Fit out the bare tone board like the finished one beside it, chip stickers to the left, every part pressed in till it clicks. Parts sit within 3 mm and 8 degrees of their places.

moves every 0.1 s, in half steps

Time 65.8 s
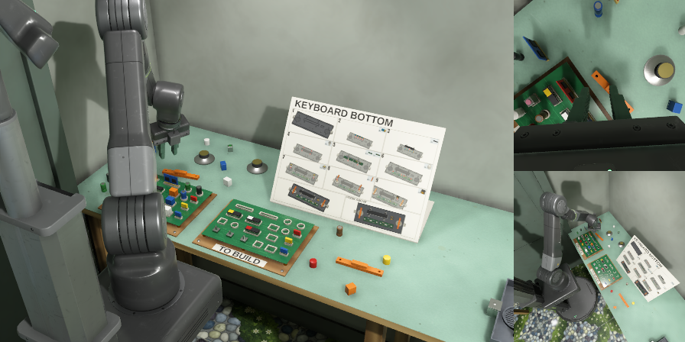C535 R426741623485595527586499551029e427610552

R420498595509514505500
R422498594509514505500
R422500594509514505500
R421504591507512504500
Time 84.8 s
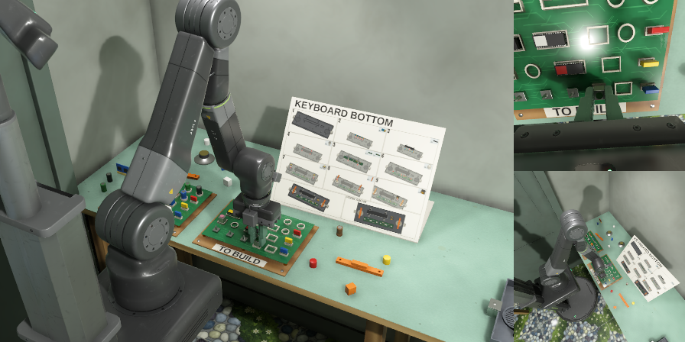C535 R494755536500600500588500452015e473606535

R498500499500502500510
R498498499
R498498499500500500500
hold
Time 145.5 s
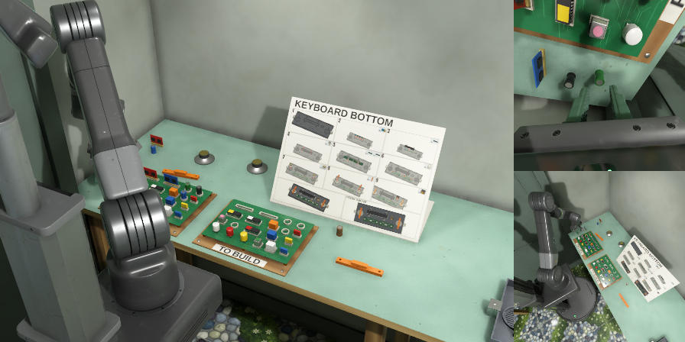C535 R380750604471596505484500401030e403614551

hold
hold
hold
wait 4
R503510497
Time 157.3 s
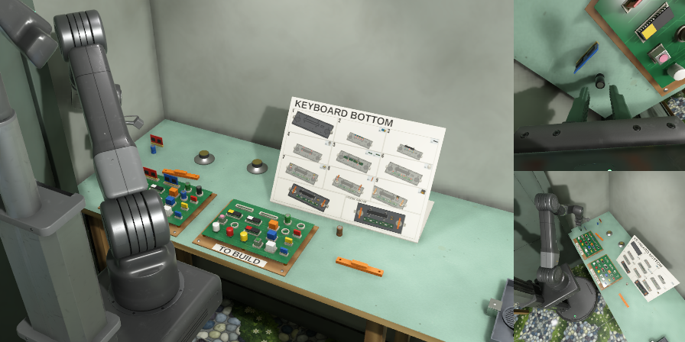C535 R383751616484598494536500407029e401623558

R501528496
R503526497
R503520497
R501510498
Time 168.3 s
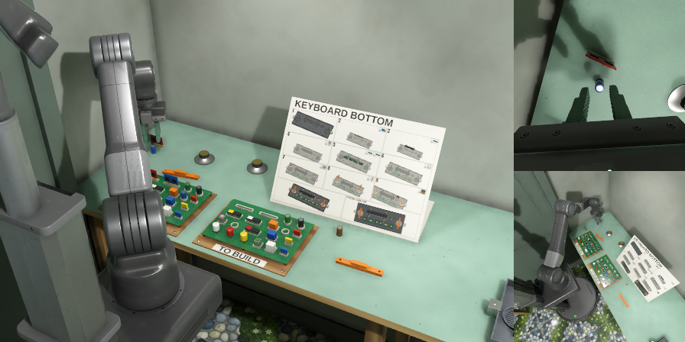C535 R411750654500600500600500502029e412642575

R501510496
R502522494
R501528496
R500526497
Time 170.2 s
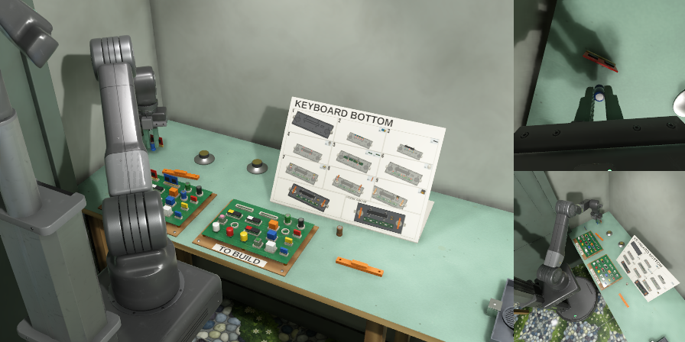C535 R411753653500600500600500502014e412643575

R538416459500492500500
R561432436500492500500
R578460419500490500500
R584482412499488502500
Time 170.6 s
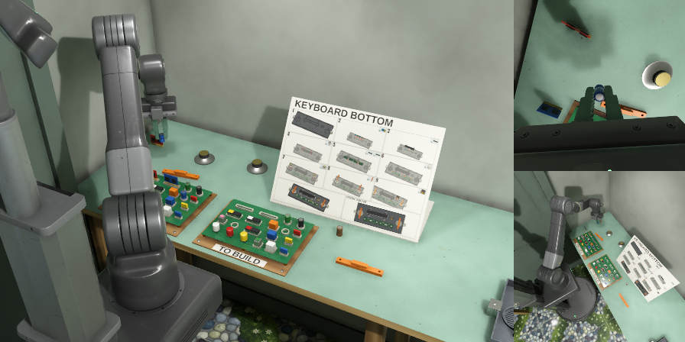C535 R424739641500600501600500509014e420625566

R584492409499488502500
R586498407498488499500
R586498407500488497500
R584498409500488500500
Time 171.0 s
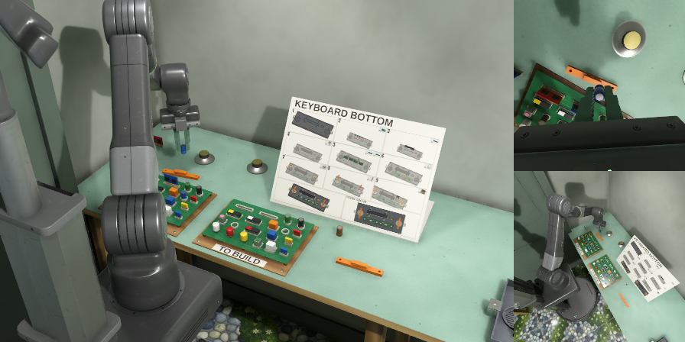C535 R442739621500600500598500518014e430614557

R584498409500488500500
R587500409498486499500
R586498407498486499500
R584498409500486500500
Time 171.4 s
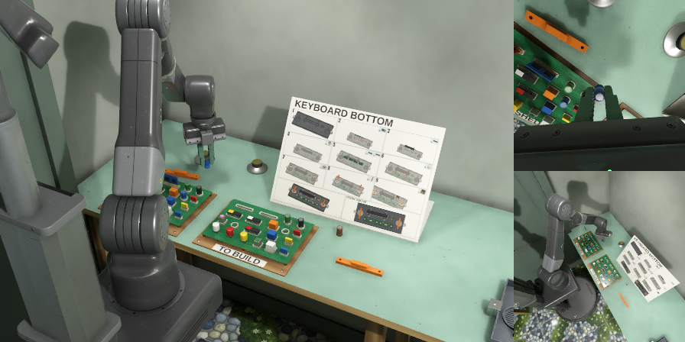C535 R461739602500600500596500528014e440607548

R584498409500486500500
R586498410498486499500
R586498410498488499500
R584500409498488499500
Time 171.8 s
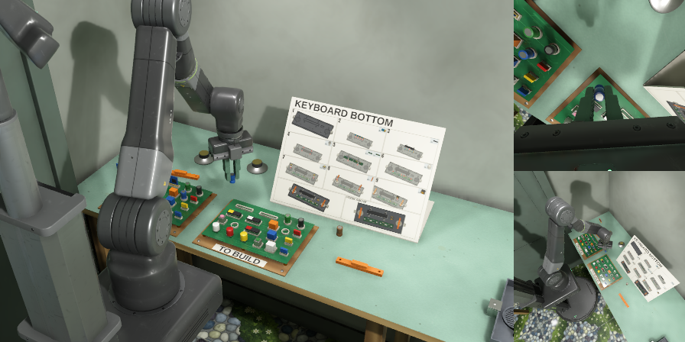C535 R480738582499600500593501538014e451602540

R584498409501488498500
R584498409501488498500
R584502409498488499500
R582510412498490499500
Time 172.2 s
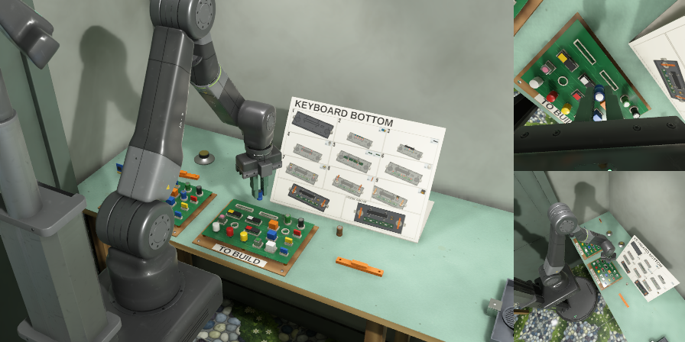C535 R498739563499600500589500546014e463600532

R578520419498490499500
R561536436498492499500
R539546457498494499500
R518542479
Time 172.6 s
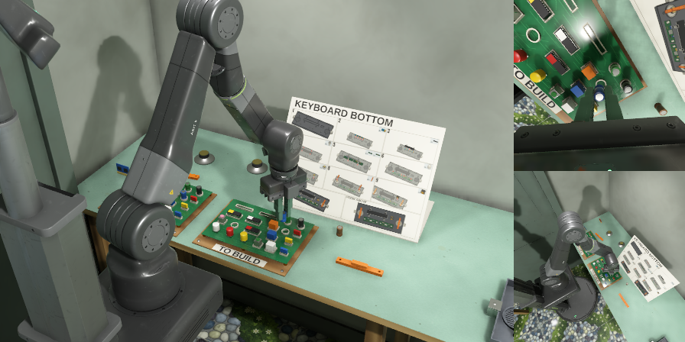C535 R512746549499600500586501551014e475604530

R507530492
R500514497
hold
hold
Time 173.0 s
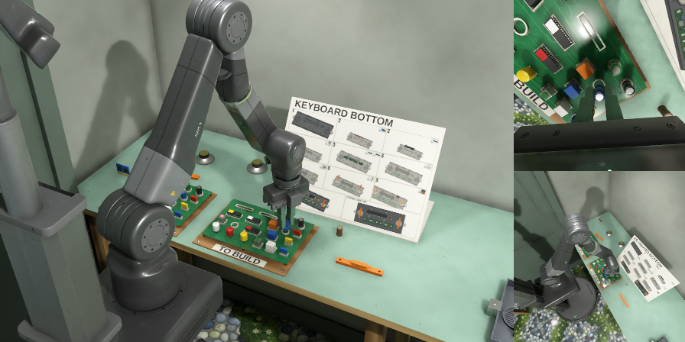C535 R513750548500600500586500552014e478607532

hold
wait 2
R497500500
R496500502
hold
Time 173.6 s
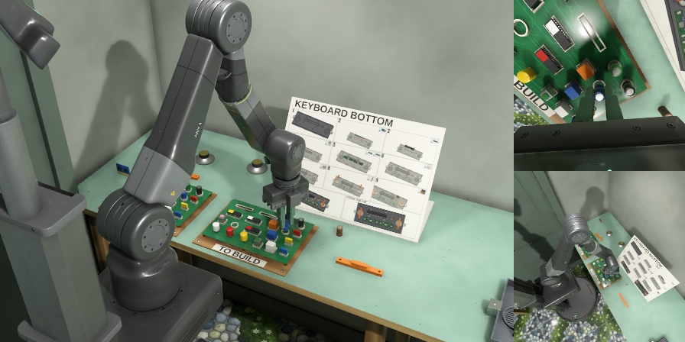C535 R512750548500600500586500552014e478607533

hold
hold
R498504499
R498510499
R498512499
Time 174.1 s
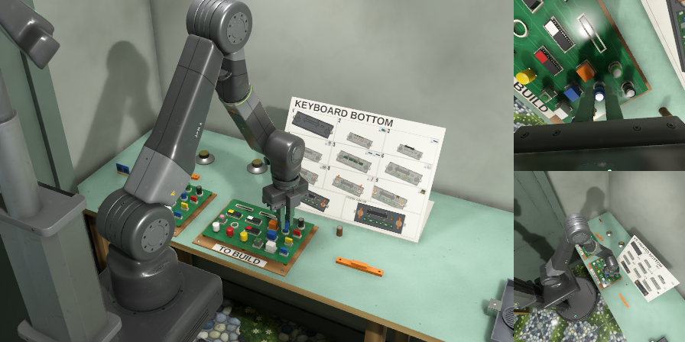C535 R512751548500600500586500552014e478608534

R498510499
R498512499
R498514496
R497516497
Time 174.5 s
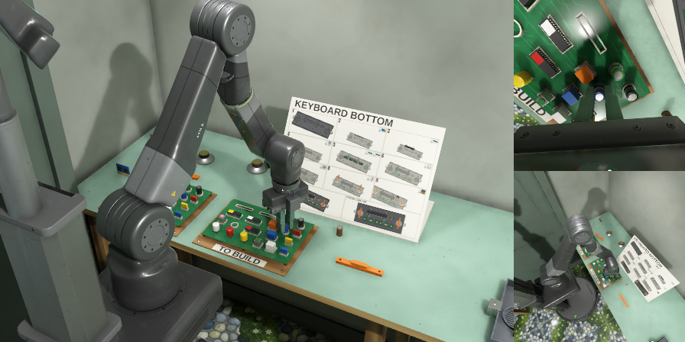C535 R512754548500600500586500552014e480609535

R497520497
R497522497
hold
hold
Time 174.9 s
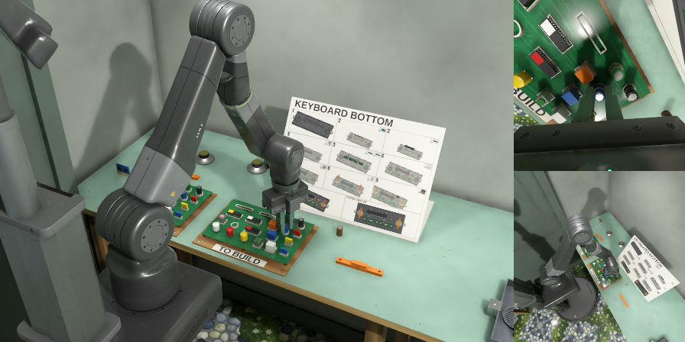C535 R512754548500600500586500552014e480610535

R498510499
R498500499502500501510
R498498499
R498498499500500500500
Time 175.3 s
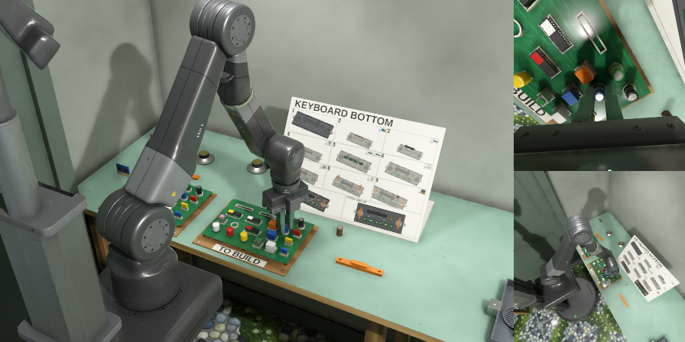C535 R512754548500600500586500552015e480609535

hold
hold
hold
hold
hold
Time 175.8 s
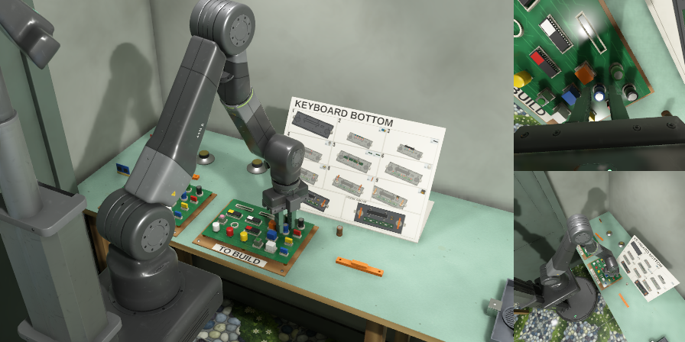C535 R512754548500600500586500552024e480609535

R498478499500500500505
R506458500
R538446499
R575446499
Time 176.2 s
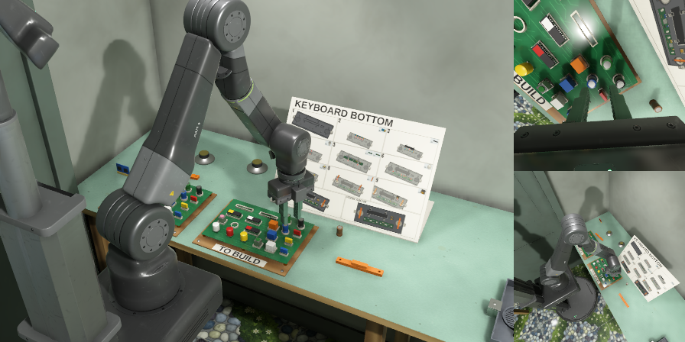C535 R518745548500600500586500552029e478605530

R603466500
R616490500
R611514501
R594528499
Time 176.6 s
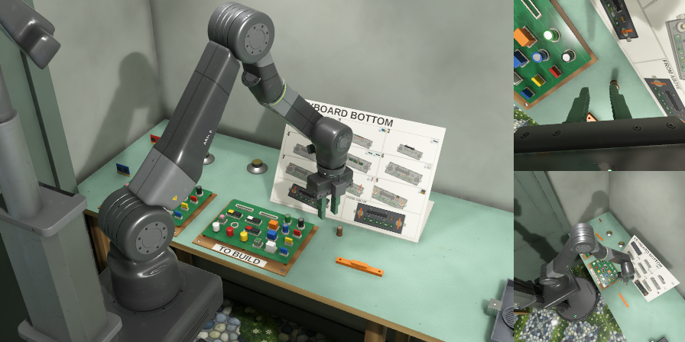C535 R542744549499600500586501552029e489610527

R558534500
R524532500
R503518500
R498504499
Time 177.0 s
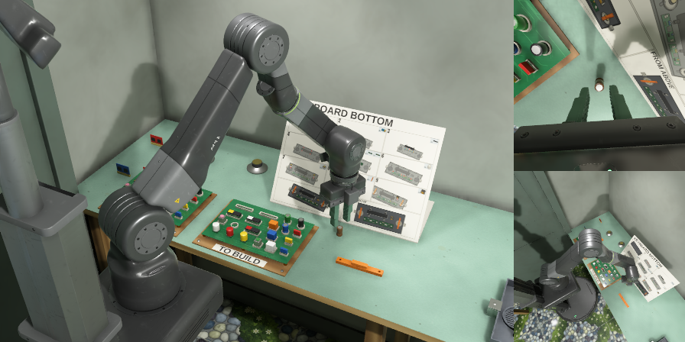C535 R548750549500600500586500552029e496617529

hold
hold
R498510499
R498522499
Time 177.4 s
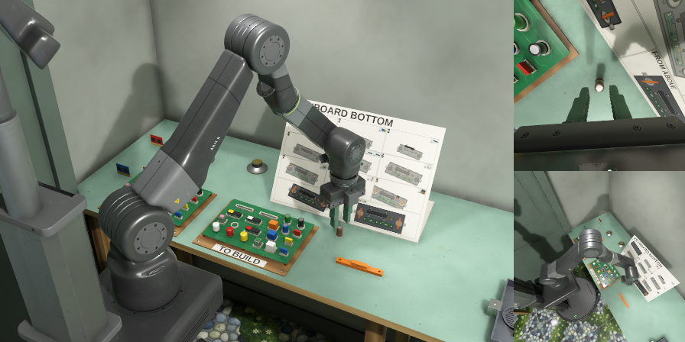C535 R548751548500600500586500552029e496617529

R498528499
R497526500
R497520500
R497512500
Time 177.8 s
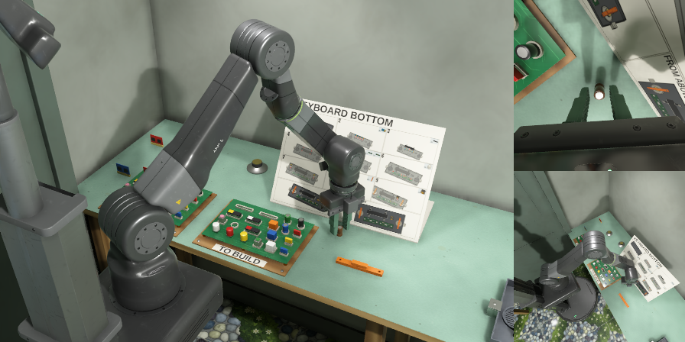C535 R548757548500600500586500552029e499621531

R498504499
hold
R498498499500500500471
hold
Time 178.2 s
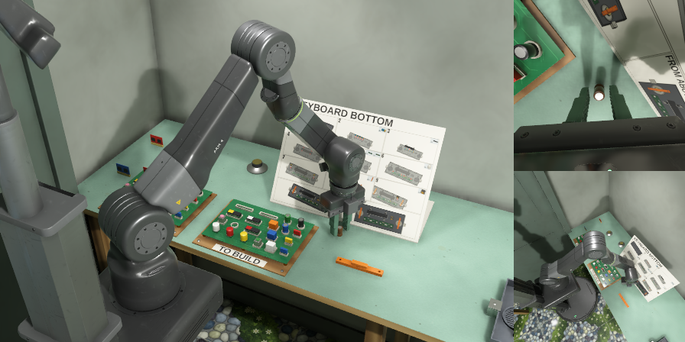C535 R548757548500600500586500552027e499621531

hold
hold
hold
hold
R497480500
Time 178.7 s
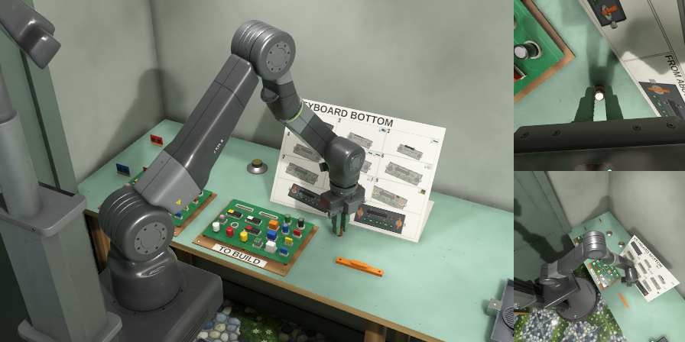C535 R548757548500600500586500552014e499621531

R493460499
R476434500
R454420505
R424432508
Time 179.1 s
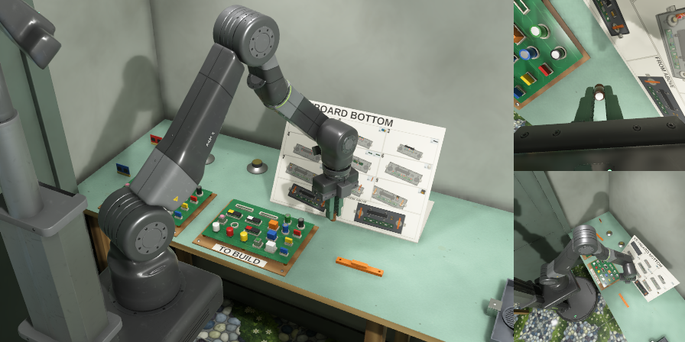C535 R541743549500600500586500552014e491612528

R404456510
R393478510
R389490512
R387498511
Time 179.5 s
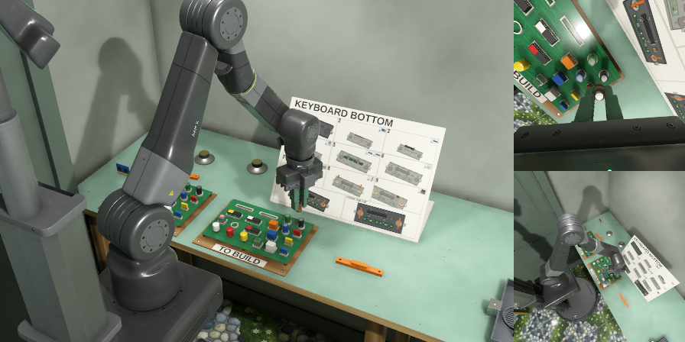C535 R518739552500600500586500552014e476603527

R387500511
R387500511
R389502509
R391512509
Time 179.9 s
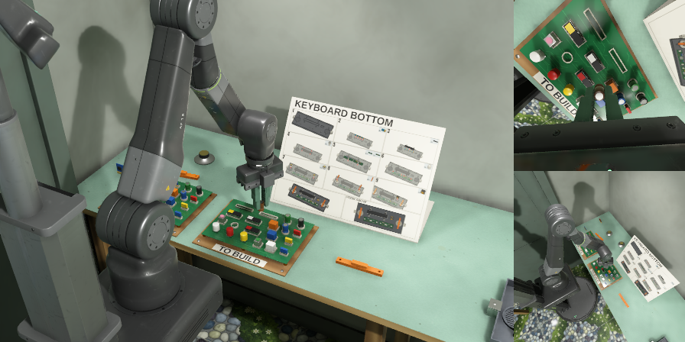C535 R494739554500600500586500552014e462598528

R399522510
R424536508
R451546505
R476540503
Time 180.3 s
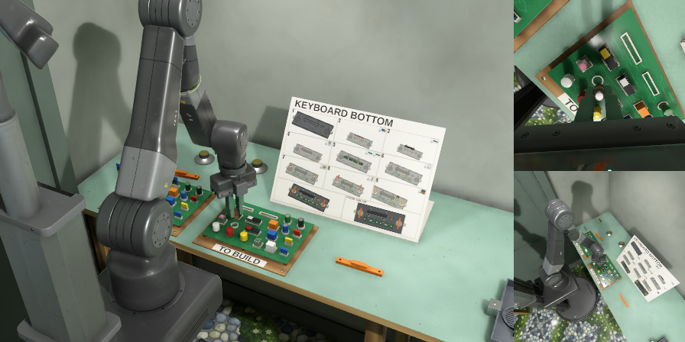C535 R479748556500600499586500552014e455601536

R492528501
R500514497
hold
hold
hold
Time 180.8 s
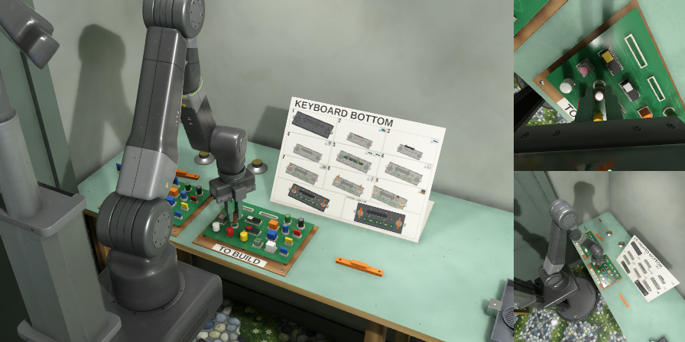C535 R479750556500600500586500552014e456603540

R498504499
R498510499
R498512499
R500510497
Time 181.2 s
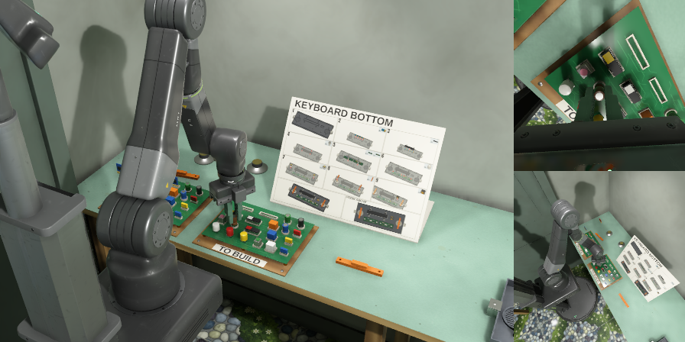C535 R479752556500600500586500552014e456605542

R500512497
R500514497
R498516499
R498520499
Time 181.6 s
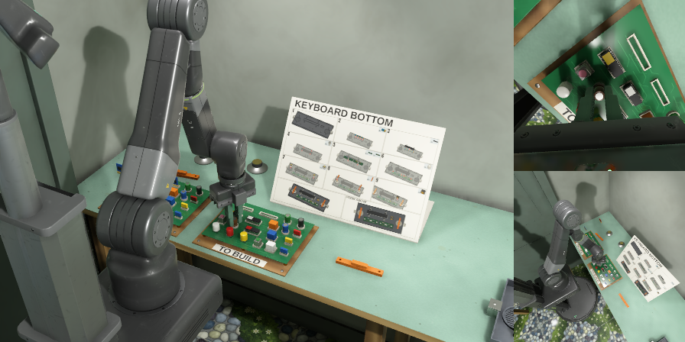C535 R479754556500600500586500552014e457606544

R498520499500500500500
hold
hold
R498510499
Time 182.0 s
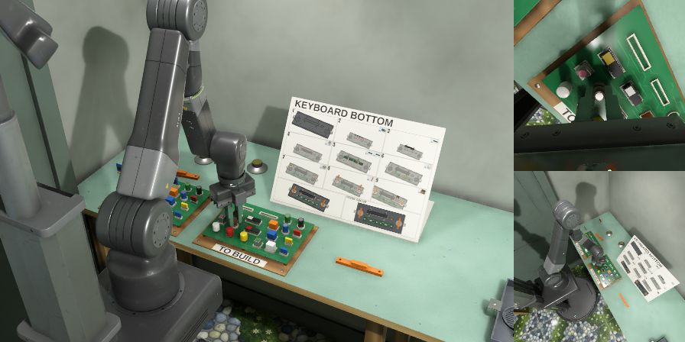C535 R479754556500600500586500552014e457606544

R498500499500500500510
R498498499
hold
hold
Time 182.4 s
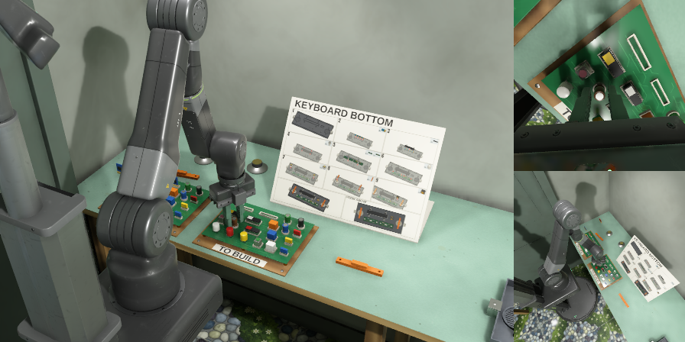C535 R479754556500600500586500552024e457606543

hold
hold
R498478499500500500495
R496458505500498500500
R480448533502496501500
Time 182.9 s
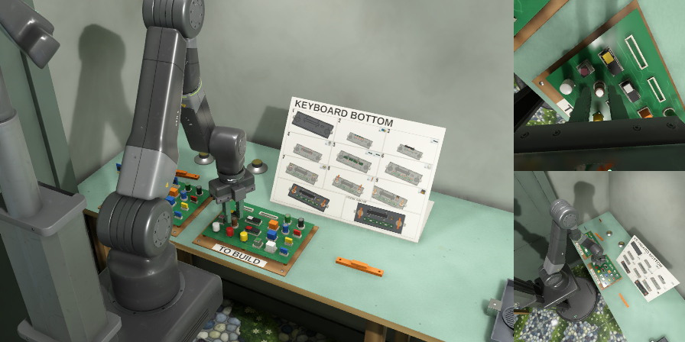C535 R478749556500600500585500552024e455603539

R459450565503492503500
R444466589503490503500
R439484598503488503500
R438494602503486503500
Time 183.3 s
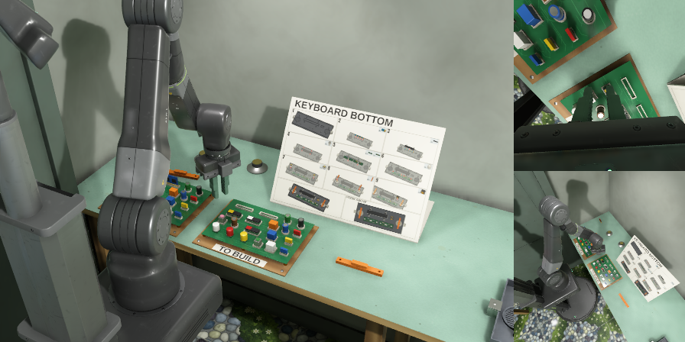C535 R468742574499600502581500558019e445600538

R438498602505486504500
R438500602505486504500
R438500602505484504500
R438498602506484505500
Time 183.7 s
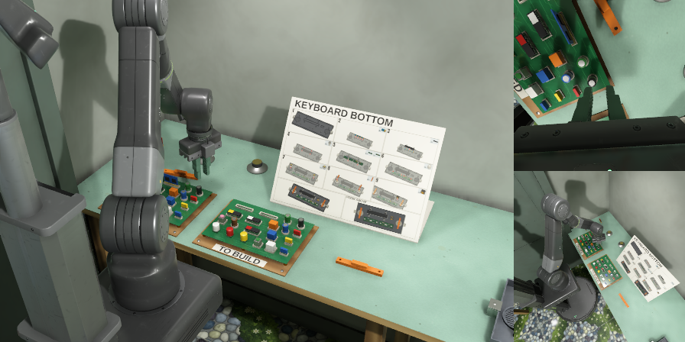C535 R454742596496600504574500567019e437605547

R438498602506484505500
R439498601505484504500
R438500599505484504500
R438498599505484504500
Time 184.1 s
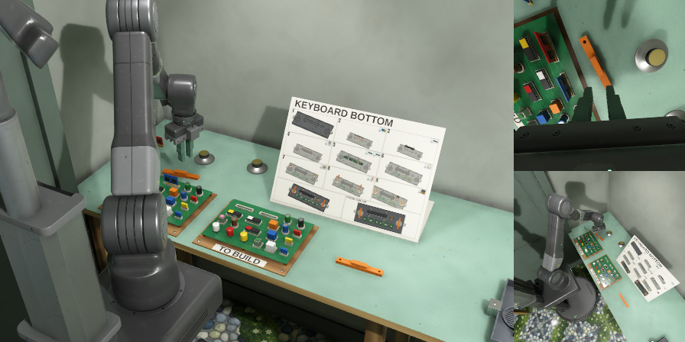C535 R440742619493600506566500575019e431613556

R438498599505484504500
R439498601505486507500
R439498601505486507500
R439500601505486504500
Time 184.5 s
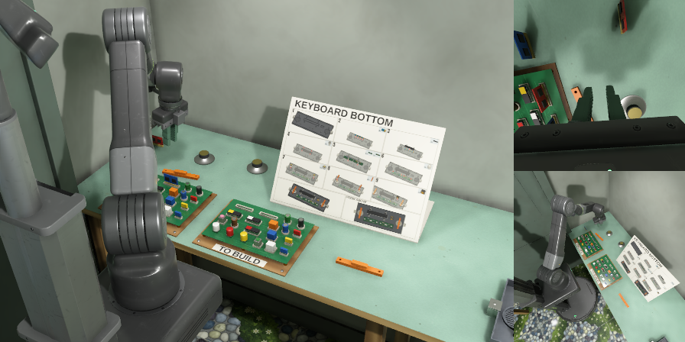C535 R426742642488599507557500582019e425624566

R439504598503488503500
R444512592503490503500
R452520580503492503500
R468526552503494503500
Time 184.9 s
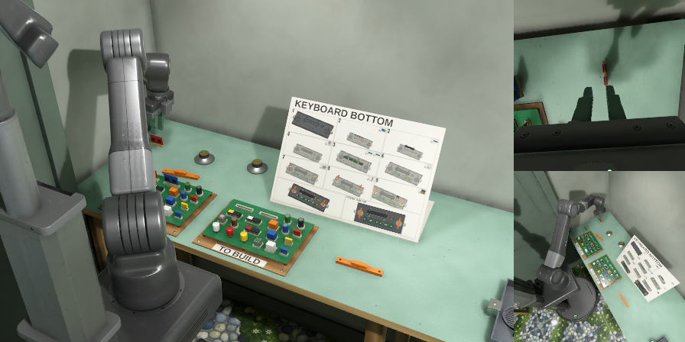C535 R414744662486599508550500587019e419641576

R485524524503496503500
R496512507
hold
hold
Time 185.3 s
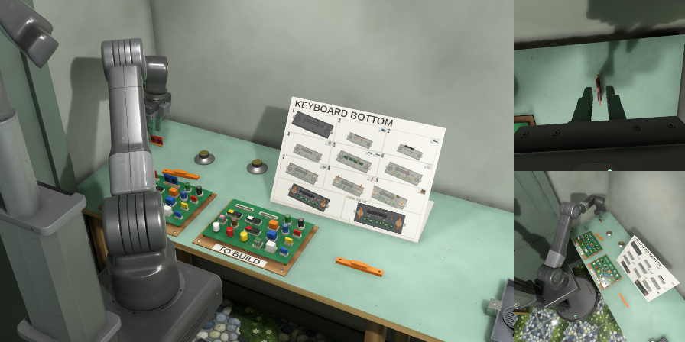C535 R412748665485599508548500588019e418646578

hold
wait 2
R503498497
hold
R503496497
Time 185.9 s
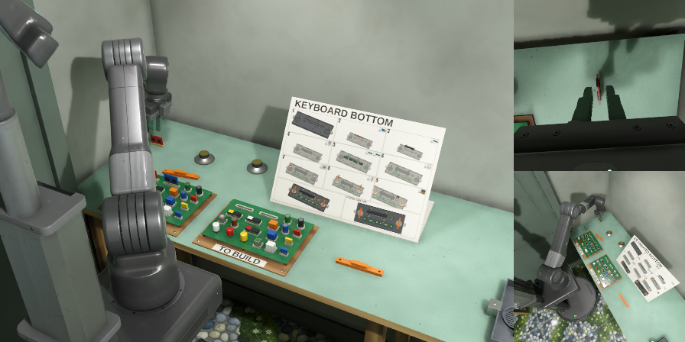C535 R412748665485599508548500588019e418646578

hold
hold
R501512496
R500526494
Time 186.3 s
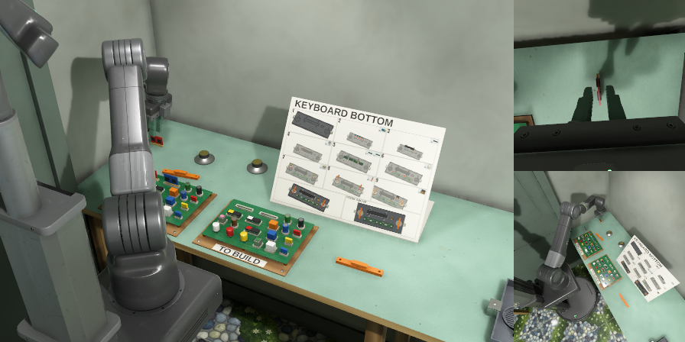C535 R412750665485599508548500588019e418646578

R500532494
R500530497
R503522497
R501510498
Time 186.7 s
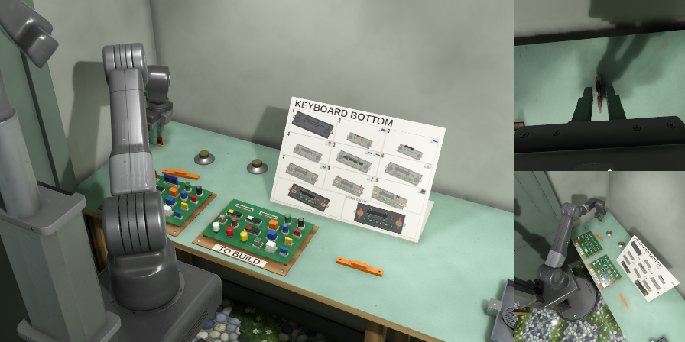C535 R412756665485599508548500588019e418650580

R500502497
R500500497
hold
R501498498500502500481
hold
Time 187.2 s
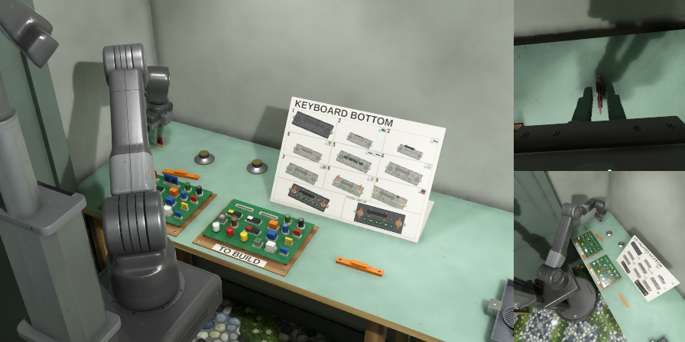C535 R412756665485599508549500587019e418650580

R500498497500500500500
hold
hold
hold
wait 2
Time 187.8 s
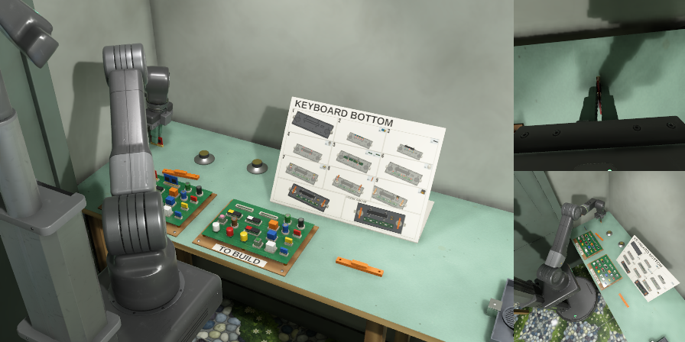C535 R412756665485599508549500587005e418650580

R501478498
R505454494
R517428478
R534416455
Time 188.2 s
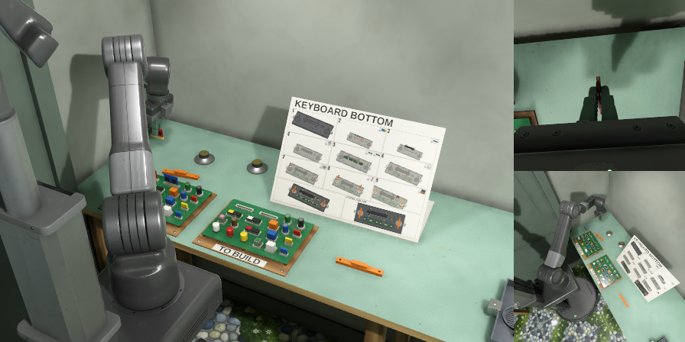C535 R414745662485598509549500587005e419644577

R553430432
R566458414
R573482407
R575494404
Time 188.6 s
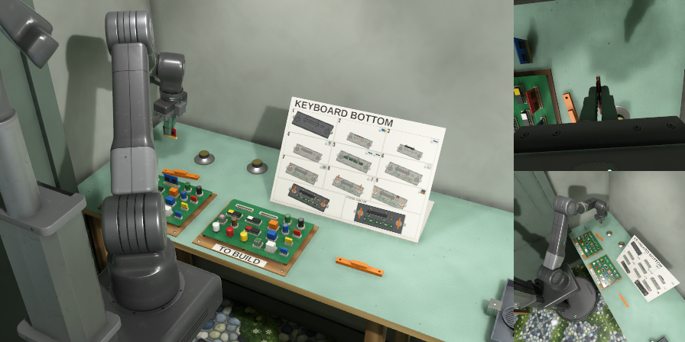C535 R429738644485598509549500587005e426625566

R577498402
R577498402
R575498404
R575498404
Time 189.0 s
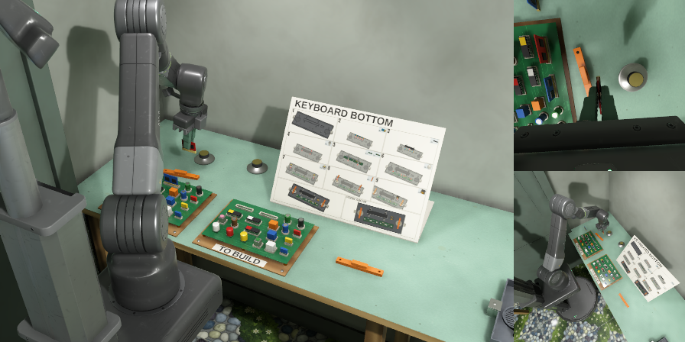C535 R445738623485598509549500587005e435614557

R575498404
R575498404
R575498404
R575498404
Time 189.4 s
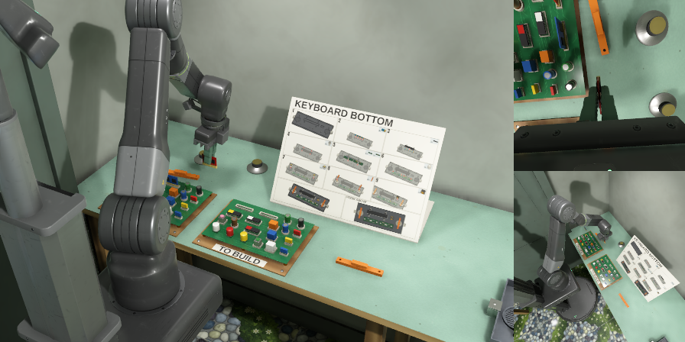C535 R462738603485598509549500587005e445607548

R574500403
R574502405
R573510407
R569520411
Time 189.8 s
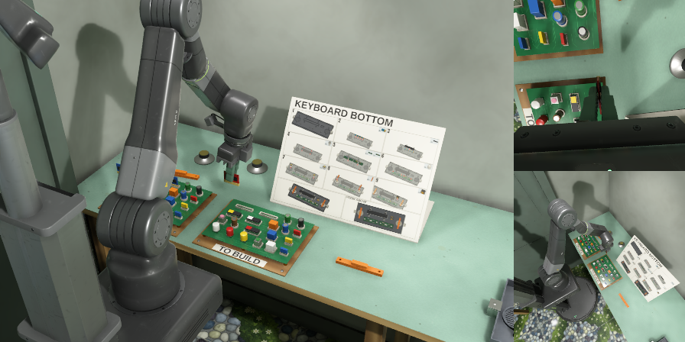C535 R478739582485598509549500587005e455603540

R552536431
R534546455
R517542478
R505528491
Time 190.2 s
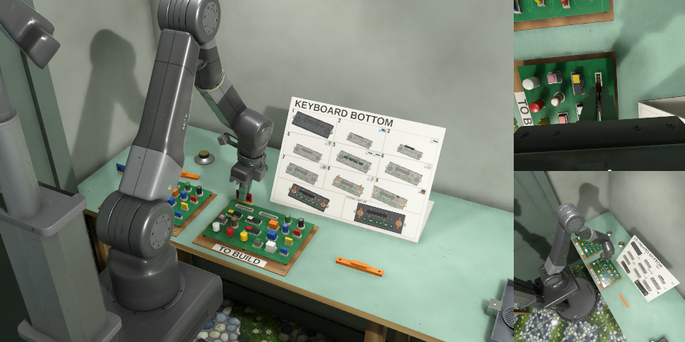C535 R485748574485598508549500587005e463606541

R500514497
hold
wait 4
R497500500
hold
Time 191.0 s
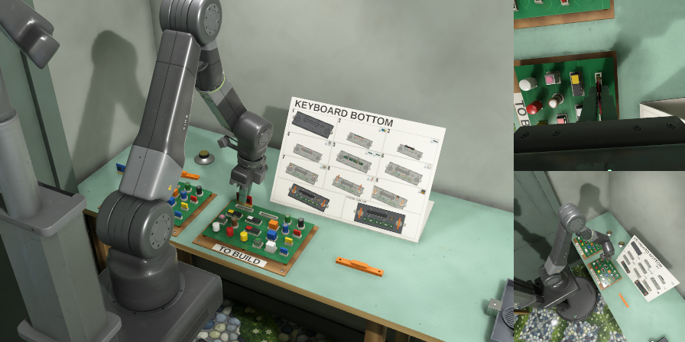C535 R485749574485599508549500587005e463607543

hold
hold
R500504497
R500510497
R500514500
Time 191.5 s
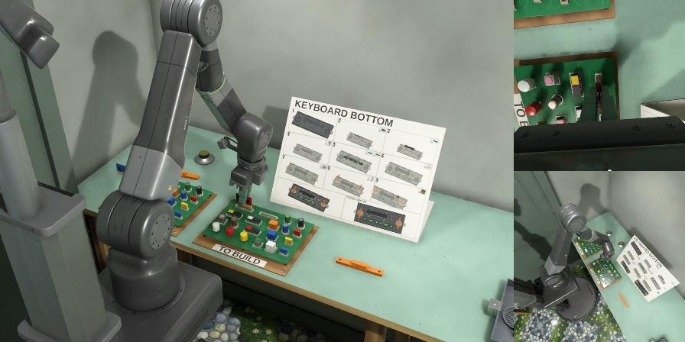C535 R485751574485599508549500587005e464608544

R500514500
R498508499
hold
hold
